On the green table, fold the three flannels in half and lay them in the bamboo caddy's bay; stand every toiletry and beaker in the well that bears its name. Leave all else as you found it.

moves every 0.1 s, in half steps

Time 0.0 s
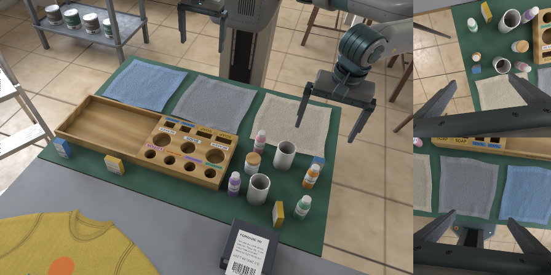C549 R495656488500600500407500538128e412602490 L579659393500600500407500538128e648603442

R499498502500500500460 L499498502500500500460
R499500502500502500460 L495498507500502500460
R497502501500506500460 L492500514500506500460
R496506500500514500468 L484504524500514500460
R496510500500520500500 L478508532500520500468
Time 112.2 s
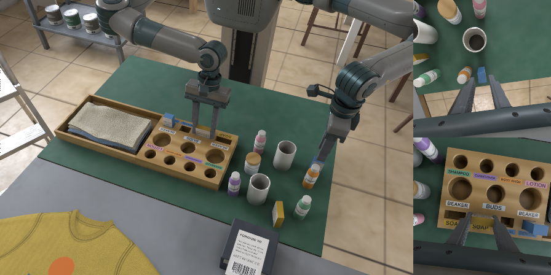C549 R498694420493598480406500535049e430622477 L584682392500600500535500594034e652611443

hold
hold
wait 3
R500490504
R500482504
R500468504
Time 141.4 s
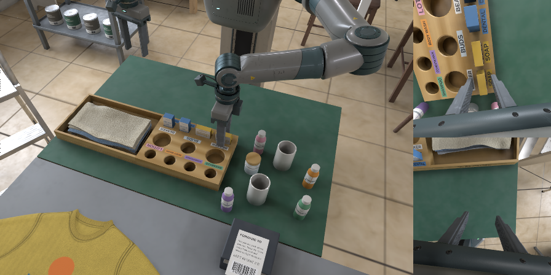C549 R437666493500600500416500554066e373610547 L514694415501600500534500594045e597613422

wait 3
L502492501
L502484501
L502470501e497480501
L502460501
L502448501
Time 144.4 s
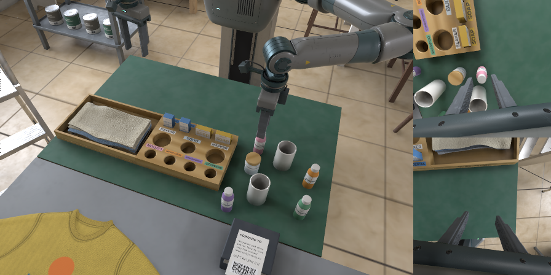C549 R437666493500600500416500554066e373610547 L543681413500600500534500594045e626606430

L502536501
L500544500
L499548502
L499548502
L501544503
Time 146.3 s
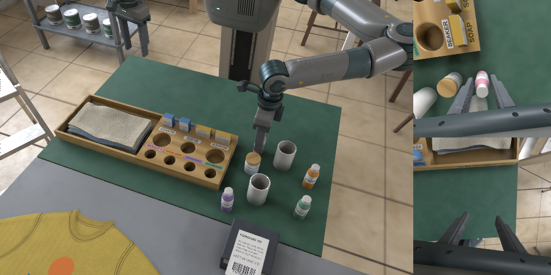C549 R437666493500600500416500554066e373610547 L543696413500600500534500594042e625614428

L501498503500500500497
hold
L502498501500500500497
hold
L500498500500500500497
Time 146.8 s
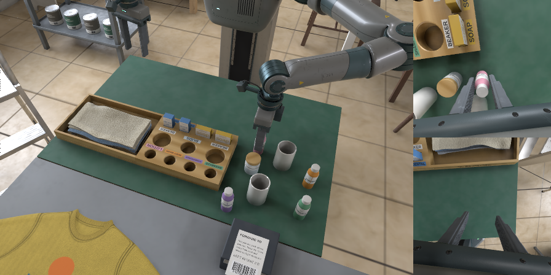C549 R437666493500600500416500554066e373610547 L543696412500600500534500594033e625614429

hold
L499498502500500500497
hold
L501500503499500502497
hold
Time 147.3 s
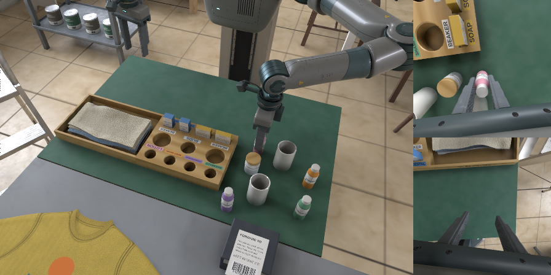C549 R437666493500600500416500554066e373610547 L543696412500600500534500594031e625614428

L501500503500500500497
hold
hold
L501498503500500500497
hold
hold
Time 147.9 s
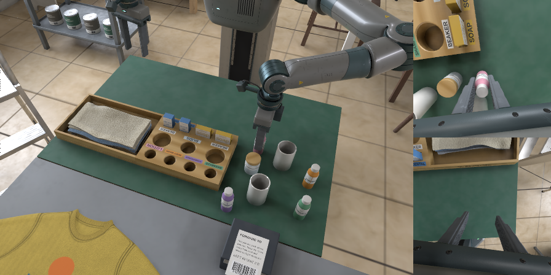C549 R437666493500600500416500554066e373610547 L543696413500600500534500594031e625614428

hold
L502496501
L502492501
L500486500
L499478502
L499464502
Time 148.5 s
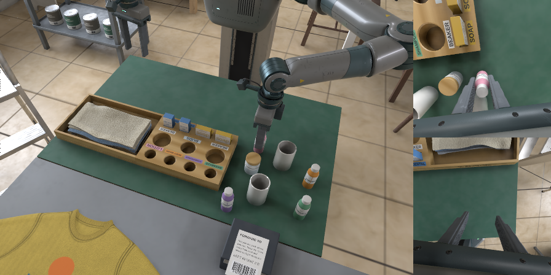C549 R437666493500600500416500554066e373610547 L543694413500600500534500594031e625613429

L501450503
L502440501
L502434501
L499432502
L496430500
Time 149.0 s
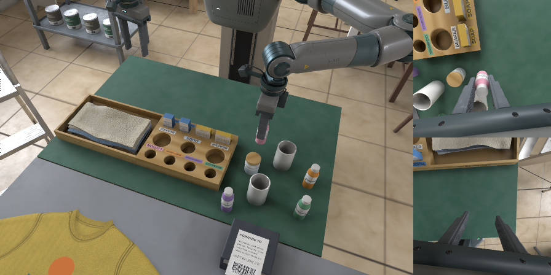C549 R437666493500600500416500554066e373610547 L543682413500600500534500594031e626608429

L477436499e472462495
L454446496e449464487
L427464493
L409482490
L399492488
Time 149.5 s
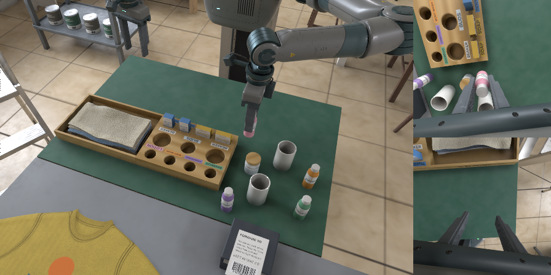C549 R437666493500600500416500554066e373610547 L530673411500600500534499594031e616602427

L397498487
L396498489
L396498489
L394498488e391500491
L395498486e391500496
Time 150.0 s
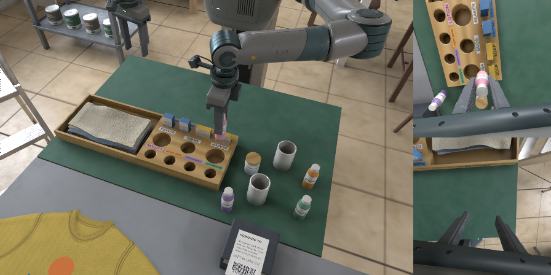C549 R437666493500600500416500554066e373610547 L508673408501600501534499594031e594602423

L395498486e387500500
L395498486
L394498488
L397498487
L397498487
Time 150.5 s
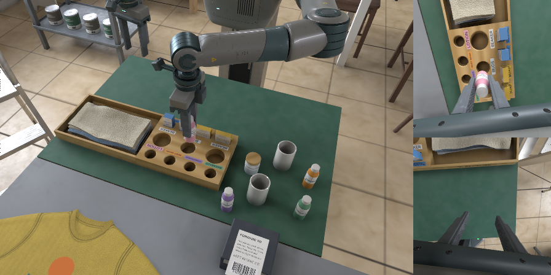C549 R437666493500600500416500554066e373610547 L486673405501600501534499594031e570603424

L397498487
L395498486e379506534
L397498487e379510540
L403504488e381514546
L413512490
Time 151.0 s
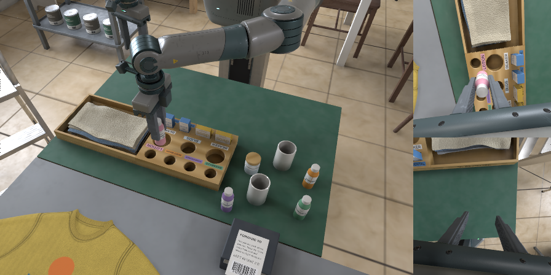C549 R437666493500600500416500554066e373610547 L464674402501600501534499594031e546605431

L438524492
L463534495
L486538496
L496538498
L502534501
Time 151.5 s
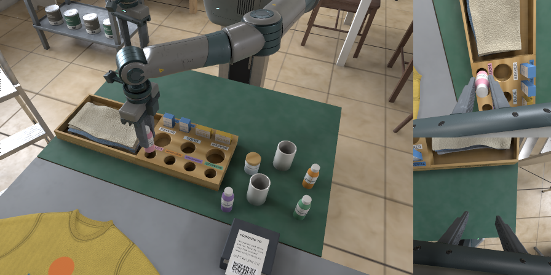C549 R437666493500600500416500554066e373610547 L457681401501600500534499594031e535610436

L501528503
L502520501
L504514502
L504508502
hold
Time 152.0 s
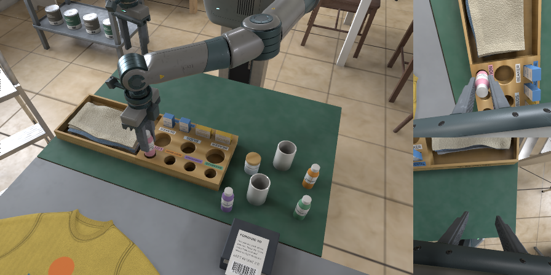C549 R437666493500600500416500554066e373610547 L457685401500600500534500594031e535613435

hold
hold
hold
hold
L504498502
L504498500
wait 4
L504498502
L504500502
L504504502
L504506502
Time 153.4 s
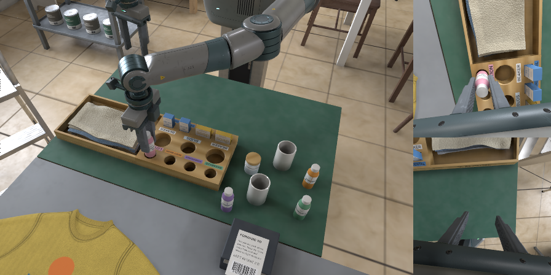C549 R437666493500600500416500554066e373610547 L457686400500600500534500594031e535614435

L503510503
L503514503
L504516502
L504518502
L504518502
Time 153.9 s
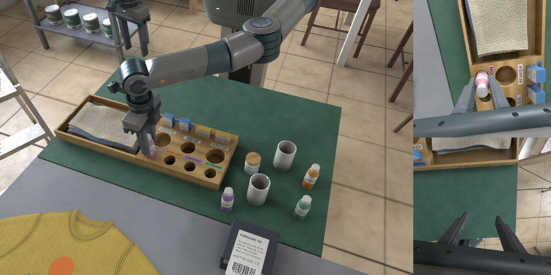C549 R437666493500600500416500554066e373610547 L457689401500600500534500594031e535616435

L504518502
L504516502
L502510501
L502506501
hold
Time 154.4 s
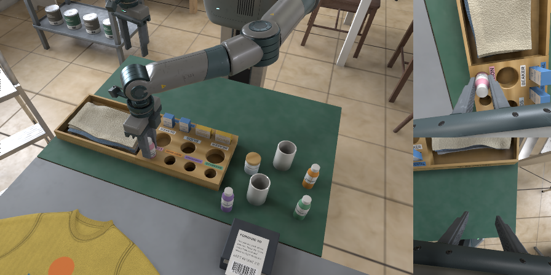C549 R437666493500600500416500554066e373610547 L457693400500600500534500594031e535618435

L503500503
hold
hold
hold
L502498501500500500514
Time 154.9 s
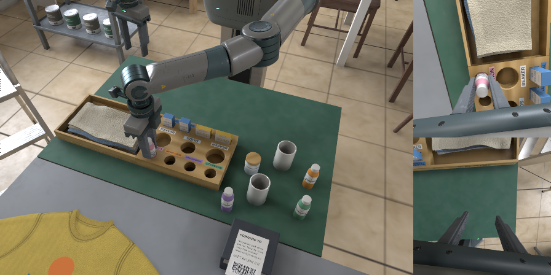C549 R437666493500600500416500554066e373610547 L457693401500600500534500594031e535618435

hold
hold
L504498502
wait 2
L504490502
L504480502
L503466503e494480504
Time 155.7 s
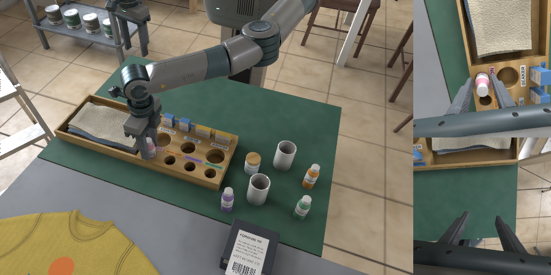C549 R437666493500600500416500554066e373610547 L457692400500600500534500594045e535617435

L503454503e496472505
L504442502
L504432502
L509424499
L520426500
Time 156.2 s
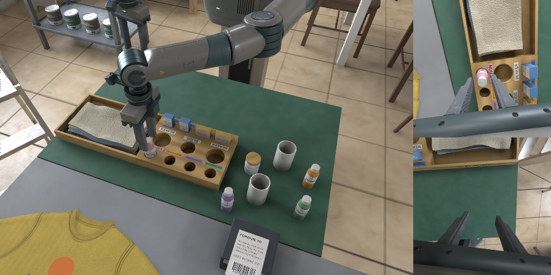C549 R437666493500600500416500554066e373610547 L457680401500600500534500594045e535610435

L550444495
L580466490e579474466
L605484483e600482457
L614494483e612488460
L617500484e611494464
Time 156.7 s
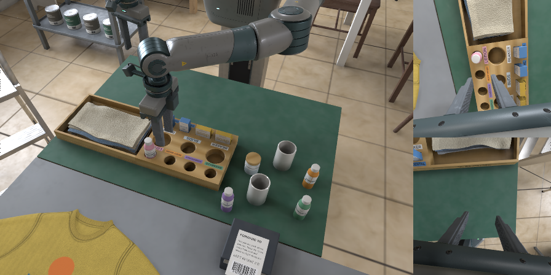C549 R437666493500600500416500554066e373610547 L473673398500600500534500594045e553604428

L617500484
L617500484
L618500482
L618500482
L616500481e605504492
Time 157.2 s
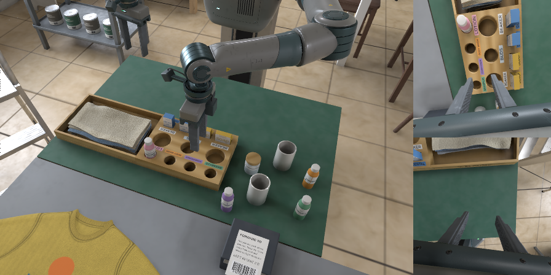C549 R437666493500600500416500554066e373610547 L497674394500600500534500594045e577604423

L615500483e601500497
L615500483e601500501
L617502484e600504505
L618500482e598506509
L616500481e597508512
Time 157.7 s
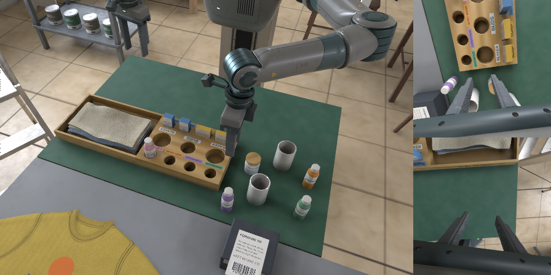C549 R437666493500600500416500554066e373610547 L521674390500600500534500594045e600604423

L616500481e592508514
L615500483e588508517
L615502483e585508520
L615500483e585506525
L615500483e582504528
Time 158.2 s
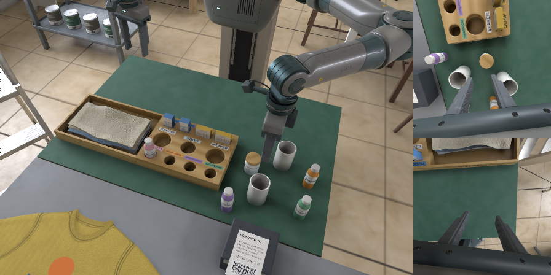C549 R437666493500600500416500554066e373610547 L545675386500600500534500594045e619605427

L615500483
L615500483
L615500483
L611502484
L592508487
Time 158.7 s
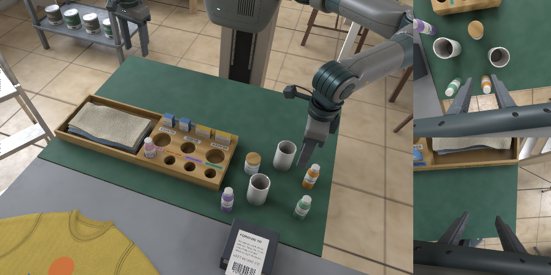C549 R437666493500600500416500554066e373610547 L569675382500600500534500594045e636607434

L568514492
L539518495
L518516499
L506510500e500500500
hold
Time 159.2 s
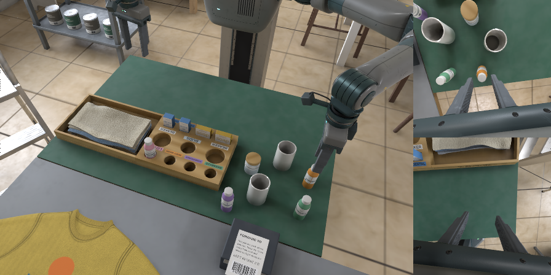C549 R437666493500600500416500554066e373610547 L578679381500600500534500594045e642609437

hold
L499498502
hold
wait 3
L497498503
hold
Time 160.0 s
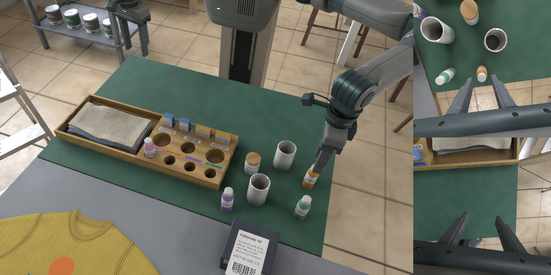C549 R437666493500600500416500554066e373610547 L578679381500600500534500594045e642609437

hold
hold
hold
L499504502
L499510502
L499518502
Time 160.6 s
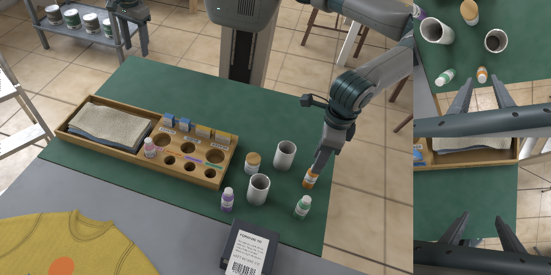C549 R437666493500600500416500554066e373610547 L577680381500600500534500594045e641609437

L501526503
L501536503
L502544501
L500548500
L500548500
